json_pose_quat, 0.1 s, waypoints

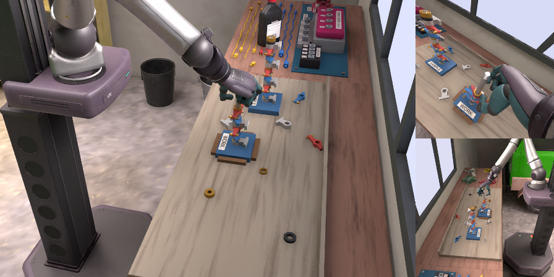R 481 82 200, -9 33 -94, 96 28 0, 19, tips 17 24 106, 17 71 108, 6 44 74, -9 40 66, -21 39 60. Base. Camera 662 -987 864, -20 78 -59, 97 24 0
{"arm": {"position": [0.481, 0.082, 0.200], "rotation": [0.137, -0.590, -0.789, -0.104], "gripper": 0.019, "thumb": [0.017, 0.024, 0.106], "index": [0.017, 0.071, 0.108], "middle": [0.006, 0.044, 0.074], "ring": [-0.009, 0.040, 0.066], "little": [-0.021, 0.039, 0.060]}, "base": [0.000, 0.000, 0.000]}

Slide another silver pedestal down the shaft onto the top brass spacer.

{"arm": {"position": [0.481, 0.081, 0.203], "rotation": [0.137, -0.593, -0.786, -0.105], "thumb": [0.017, 0.023, 0.106], "index": [0.017, 0.071, 0.109], "little": [-0.021, 0.039, 0.059]}}
